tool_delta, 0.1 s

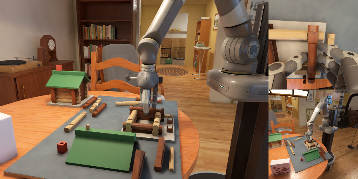R 64 319 842, 1 100 4, 20 -4 98, 25, tips 0 -28 175, 30 20 178, 0 20 177, -30 21 177. Base. Camera 404, 0 27 96, 100 -2 0

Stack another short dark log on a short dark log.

R500500499500500500503t500500501i500505500m500504500r500504500 B500500500
